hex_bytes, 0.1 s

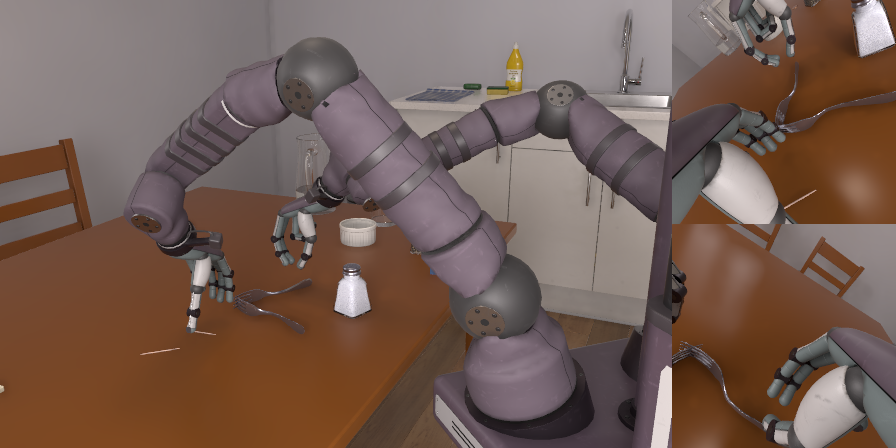R -95 472 1250, -12 99 -2, -79 -8 61, 16, tips 15 26 139, 24 57 141, 6 57 140, -9 32 70, -22 32 63. L -235 495 1072, 0 100 0, -30 0 -95, 114, tips 16 23 138, 21 -109 141, 4 -104 140, -12 -106 136, -30 -102 123. Camera 540, -1 30 95, 100 3 0

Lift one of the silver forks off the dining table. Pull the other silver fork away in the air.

81780B80580E81D803DD98008118007F97F38008017F07FF8008008008008008008247EE7FB80C80882B01D7FC7B680E80784E8038028647FE80085880080885C804
